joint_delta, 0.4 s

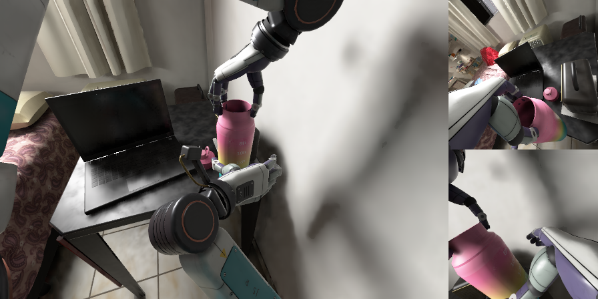R joints 31 -11 -69 117 -57 -104 125, 451 143 884, 81 46 -38, 49 -87 0, 93, tips 15 -21 116, 21 115 113, 4 116 116, -12 117 113, -29 112 90. L joints 142 30 -123 105 108 -105 153, 498 190 983, 1 -3 -100, 5 -100 3, 57, tips 16 -10 123, 21 -82 123, 4 -83 123, -13 -76 119, -28 -77 107. Torso joints 256. Camera 161 40 1171, 67 36 -64, 47 -88 0

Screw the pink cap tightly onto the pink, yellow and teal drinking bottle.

Rt500500500i500500499m500500500r500500500l500501499 L516437479527609539645485t499475494i499517499m500511498r500502500l500500500
